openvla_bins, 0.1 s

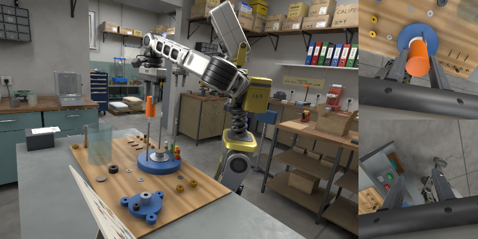R 3 -247 1479, -9 96 26, 88 -5 48, 47. L -108 -74 782, -9 96 26, -69 -25 68, 37. Base. Camera 1301, 9 -96 -26

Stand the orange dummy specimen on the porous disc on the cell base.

128 128 128 128 128 128 108 132 126 134 128 131 129 68 128 128 128
